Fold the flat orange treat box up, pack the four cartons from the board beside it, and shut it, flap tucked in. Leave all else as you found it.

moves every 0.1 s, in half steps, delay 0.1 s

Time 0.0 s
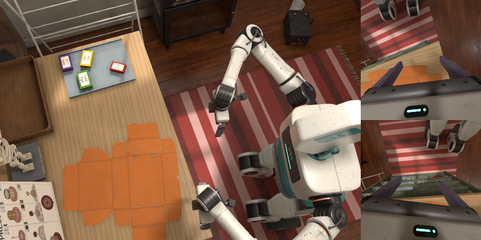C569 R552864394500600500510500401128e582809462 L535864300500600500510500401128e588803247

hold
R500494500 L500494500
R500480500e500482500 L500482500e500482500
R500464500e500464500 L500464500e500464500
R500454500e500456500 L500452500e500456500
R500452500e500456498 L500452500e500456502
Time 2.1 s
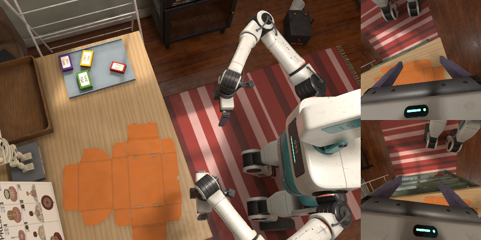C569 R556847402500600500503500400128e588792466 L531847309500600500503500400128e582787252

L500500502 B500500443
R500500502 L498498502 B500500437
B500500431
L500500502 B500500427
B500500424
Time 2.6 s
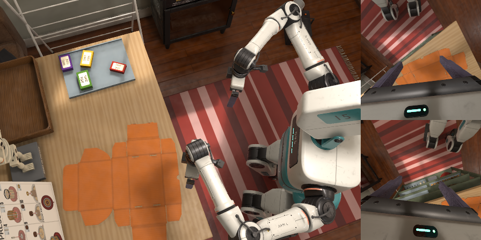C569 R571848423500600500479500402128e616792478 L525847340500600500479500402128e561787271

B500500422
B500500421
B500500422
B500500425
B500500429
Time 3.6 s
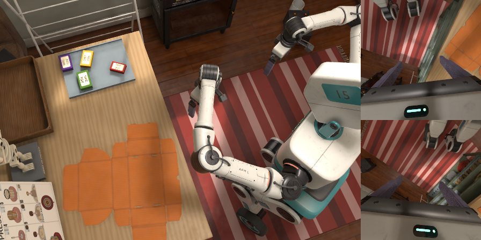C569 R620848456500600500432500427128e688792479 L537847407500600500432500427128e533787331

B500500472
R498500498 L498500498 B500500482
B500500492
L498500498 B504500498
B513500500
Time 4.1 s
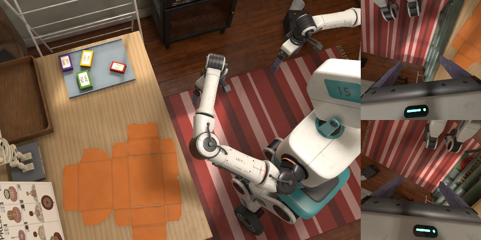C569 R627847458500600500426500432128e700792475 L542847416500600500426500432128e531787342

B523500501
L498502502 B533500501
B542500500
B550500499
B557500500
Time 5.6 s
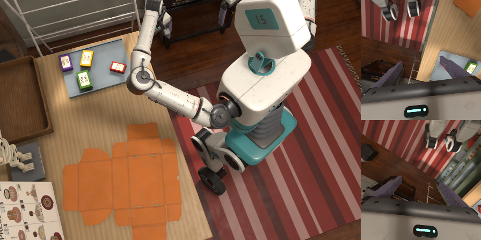C569 R571847519500600500427500432128e644792534 L485847476500600500427500432128e477787401

B523500500
B512500500
B503500502
B499500507
B499500515
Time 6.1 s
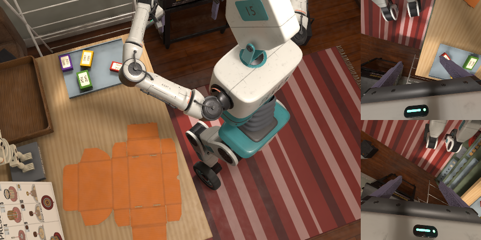C569 R565847525500600500427500432128e637792542 L479847482500600500427500432128e469787408

B500500524
B501500533
L500500498 B501500541
R498500498 B500500549
L500500498 B500500555
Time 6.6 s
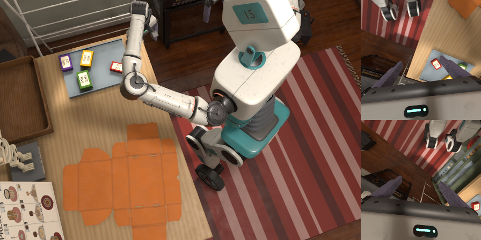C569 R552847521500600500436500424128e624792546 L473847468500600500436500423128e471787396

B500500561
B500500566
B500500571
L500500498 B500500575
B500500578
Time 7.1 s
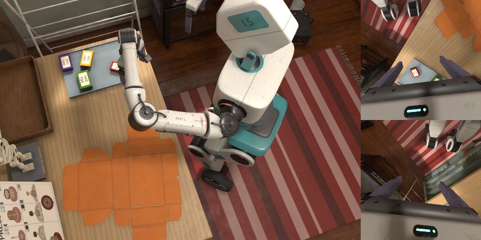C569 R528847507500600500457500410128e592792550 L464847437500600500457500410128e480787367

B500500580
B500500580
B500500580
B500500580
B500500578
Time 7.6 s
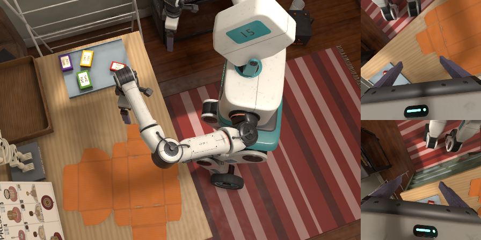C569 R503848484500600500486500401128e552792544 L464847397500600500486500401128e501787335

B500500575
R500500500 B500500571
B500500566
B500500561
B500500555
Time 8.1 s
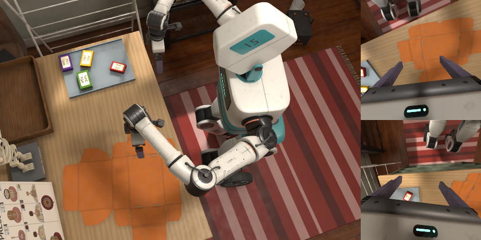C569 R489847457500600500514500401128e518792528 L475847363500600500514500401128e527787313

B500500549
B500500541
L498500502 B500500533
R500500502 B500500525
B500500517
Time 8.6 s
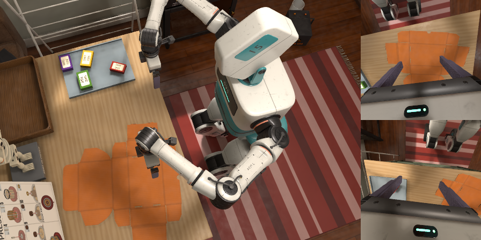C569 R484847440500600500530500405128e500792513 L485847345500600500530500405128e547787304

R500500502 B500500508
hold
L498500502
hold
L500500500
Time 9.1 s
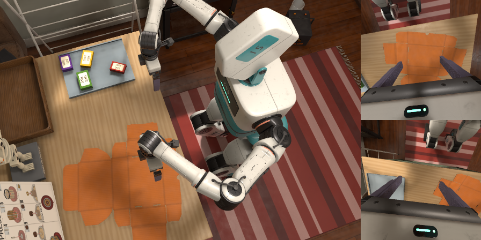C569 R483848438500600500532500405128e497792511 L487847343500600500532500405128e550787303

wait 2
R499508486497514496496 L501508485506486499496
R497518474497526495491 L500518471512472498491
R496520468496530493500 L501522463513466495500
R498520468495530493486 L501520465513466495494
R498520470495530493500 L500520469512468498500
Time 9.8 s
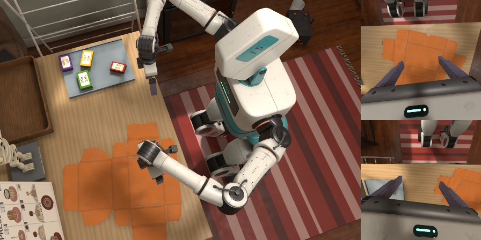C569 R483850433504600498516497401122e495793508 L487850337501600507548505412119e553790299

R498520468495530493496 L500520467512468498495
R496520468495530493500 L501520465514468497500
R496520468495530493495 L501520465514468497496
R496520468495530493500 L499518465514468497500
R496520470495530493496e495498487 L500520467511468496496
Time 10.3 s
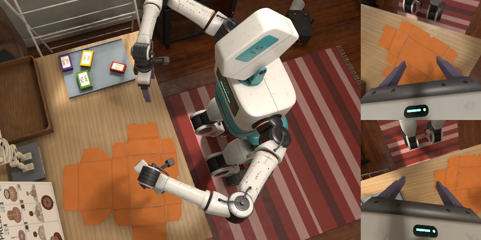C569 R482856424509599491487492401105e492795504 L487856328500598520572514432105e559795293

R496518468495530493500e496498489 L500520467511466496500
R496516468495530493495e494506489 L499520465514466497495
R496520468495530493500 L499520465514468497500
R496520468495530493496 L497518466511468496495
R496520468495530493500 L498518468511468496500e518506490
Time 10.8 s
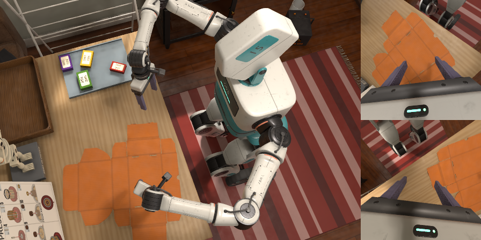C569 R481861416512598483458490410096e491796500 L487861319495595531590518461096e564801288

R496518468496530493495 L497520466514468497496
R496518468496530493500 L499518464514468497500
R494520469495530493496 L499520464512468498495
R494520469495530495500 L497518466512468498500
R496518468495530495495 L497518464512466498496
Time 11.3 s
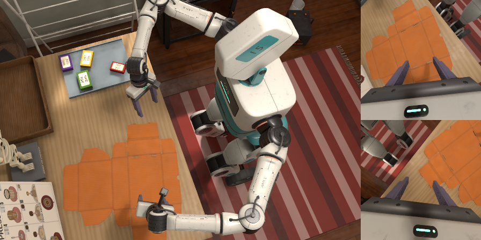C569 R479867407513596476433491426083e489799496 L486866309487591540598517492082e570804285

R496518468495530493500 L497520464514466497500
R494520469495530493496 L497520466513468495495
R494520469495530493500 L497518464513468495500
R494518469495530493495 L497518464512468498496
R494518469495530493500 L497520464512468498500
